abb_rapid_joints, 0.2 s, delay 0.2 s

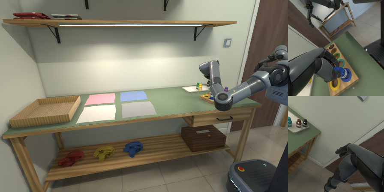R joints 29 61 -8 133 55 -100 48, 520 -249 205, 0 0 -100, 100 0 0, 96, tips 17 -13 122, 29 106 123, 6 107 125, -18 107 121. L joints -6 59 24 129 104 -96 -43, 395 312 105, 0 -1 -100, -20 98 -1, 13, tips 17 -32 124, 25 -62 124, 6 -63 125, -14 -43 56. Torso joints 529. Base. Camera -601 1061 489, 92 -16 -36, -17 -98 -2
T_ROB_R: MoveAbsJ [29.5,61.2,-7.7,133.0,55.5,-99.9,48.2], vmax, fine, tool0;
T_ROB_R: g_MoveTo 96.0;
T_ROB_R: Set_thumb [16.8,-12.6,122.0];
T_ROB_R: Set_index [29.1,106.0,123.5];
T_ROB_R: Set_middle [5.6,106.9,124.6];
T_ROB_R: Set_ring [-18.0,106.8,121.1];
T_ROB_L: MoveAbsJ [-5.7,59.4,23.6,129.5,103.7,-95.7,-43.4], vmax, fine, tool0;
T_ROB_L: g_MoveTo 13.5;
T_ROB_L: Set_thumb [17.0,-32.3,123.7];
T_ROB_L: Set_index [24.9,-62.0,124.1];
T_ROB_L: Set_middle [5.6,-62.6,124.8];
T_ROB_L: Set_ring [-13.6,-43.0,56.1];
Set_torso [529.5];
Set_base [0.0,0.0,0.0];

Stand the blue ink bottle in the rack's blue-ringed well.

T_ROB_L: MoveAbsJ [-6.5,58.9,22.7,129.5,102.4,-95.0,-44.3], vmax, fine, tool0;
T_ROB_L: g_MoveTo 0.0;
T_ROB_L: Set_thumb [18.3,-50.3,117.8];
T_ROB_L: Set_index [24.0,-53.9,122.4];
T_ROB_L: Set_middle [5.6,-51.1,119.9];
T_ROB_L: Set_ring [-13.4,-42.5,56.2];
